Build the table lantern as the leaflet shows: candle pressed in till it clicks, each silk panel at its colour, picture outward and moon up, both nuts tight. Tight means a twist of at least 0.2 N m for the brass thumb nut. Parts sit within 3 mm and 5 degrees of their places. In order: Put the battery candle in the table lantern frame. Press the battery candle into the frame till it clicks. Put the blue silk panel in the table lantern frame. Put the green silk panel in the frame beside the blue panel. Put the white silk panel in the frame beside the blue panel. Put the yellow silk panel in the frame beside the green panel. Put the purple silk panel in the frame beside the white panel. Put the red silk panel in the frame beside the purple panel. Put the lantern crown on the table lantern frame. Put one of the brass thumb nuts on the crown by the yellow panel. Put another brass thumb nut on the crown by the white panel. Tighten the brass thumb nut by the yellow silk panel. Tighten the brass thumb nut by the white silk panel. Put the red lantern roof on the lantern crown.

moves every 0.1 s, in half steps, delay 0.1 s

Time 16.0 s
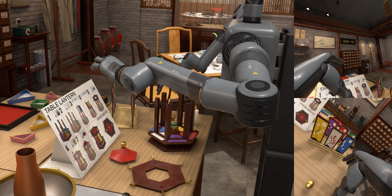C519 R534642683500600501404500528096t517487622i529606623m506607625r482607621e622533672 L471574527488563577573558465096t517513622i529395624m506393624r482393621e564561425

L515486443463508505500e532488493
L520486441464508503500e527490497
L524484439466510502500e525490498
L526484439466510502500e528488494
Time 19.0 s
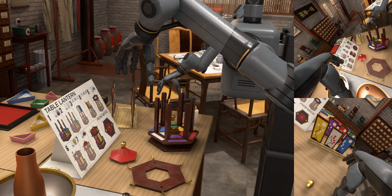C519 R534642683500600501404500528096t517487622i529606623m506607625r482607621e622533672 L490558470500600500555500417096t517513622i529395624m506393624r482393621e574548423

L446494471
L474494485
hold
hold
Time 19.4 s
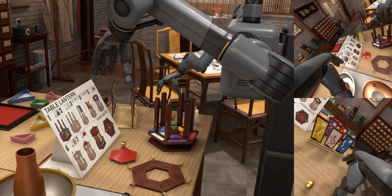C519 R534642683500600501404500528096t517487622i529606623m506607625r482607621e622533672 L480557464501600500555499417096t517513622i529395624m506393624r482393621e569545424

hold
hold
Rr500499500
Rr502480501
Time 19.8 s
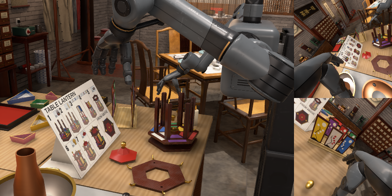C519 R534642683500600501404500528096t517487622i529606623m506607625r482607621e622533672 L480557464500600500556500417096t517513622i529395624m506393624r482393621e569545424

Rr504449488
Rr505439458
Rr503460449
Rr500487462
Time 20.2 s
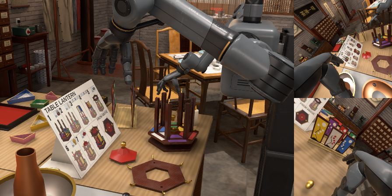C519 R534642683500600501404500528096t517487622i529606623m506607625r487545593e622533672 L480557464500600499556500417096t517513622i529395624m506393624r482393621e570545424

hold
Rr500500495
R500498500500498500500t500503501i500498501m500497500
R495494504500492500500t500508502i499492501m500492500
